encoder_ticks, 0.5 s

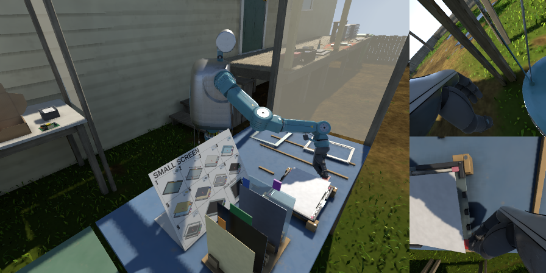R joints 49 59 -42 60 32 -83 -87, 437 -704 919, -8 -95 -30, 6 29 -95, 0, tips 15 41 124, 21 50 126, 2 50 125. L joints -32 33 -37 81 -89 -22 118, 90 256 563, 0 0 -100, -98 21 0, 40, tips 15 -19 125, 21 -75 125, 4 -75 126. Torso joints 329. Base. Camera -123 -1368 1552, 4 86 -50, 100 -7 -4
2611,2718,1573,2732,2413,1108,1059,0,15,41,124,21,50,126,2,50,125,1682,2423,1628,2972,1035,1797,3385,40,15,-19,125,21,-75,125,4,-75,126,329,0,0,2048

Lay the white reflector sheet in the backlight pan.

2591,2701,1567,2711,2397,1145,1082,0,18,76,104,18,22,110,5,41,120,1682,2423,1628,2972,1035,1797,3385,41,15,-19,124,21,-74,125,4,-75,125,329,0,0,2048
